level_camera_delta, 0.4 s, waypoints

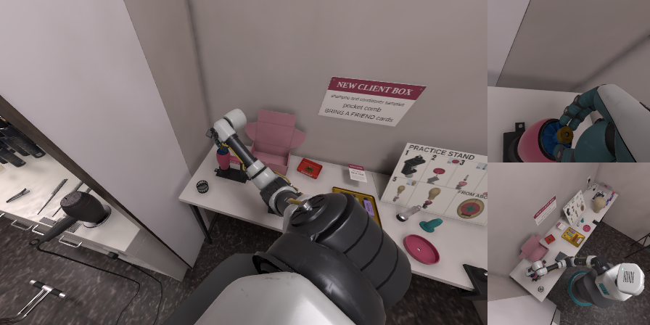R -107 534 605, 1 100 0, -60 0 80, 25, tips 15 27 124, 24 67 126, 7 67 125, -10 40 62, -21 40 57. Base. Head -45 47. Camera 738, 0 73 68, 100 0 0

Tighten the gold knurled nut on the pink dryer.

R500500501499402501501t500500500i500499500m500500500r500500503l500500502 B500500500 E501499
